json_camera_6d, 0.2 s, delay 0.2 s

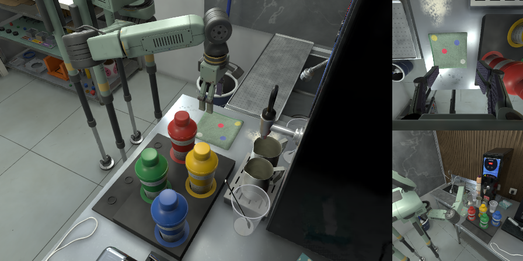R 53 -99 925, 0 68 73, -49 64 -60, 80. Base. Camera 1578, 0 -68 -73
{"arm": {"position": [0.053, -0.099, 0.925], "rotation": [0.871, 0.361, -0.334, -0.492, 0.636, -0.595], "gripper": 0.080}, "base": [0.000, 0.000, 0.000]}

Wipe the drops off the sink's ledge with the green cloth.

{"arm": {"position": [0.076, -0.069, 0.995], "rotation": [0.898, 0.323, -0.298, -0.440, 0.662, -0.607], "gripper": 0.080}, "base": [0.000, 0.000, 0.000]}
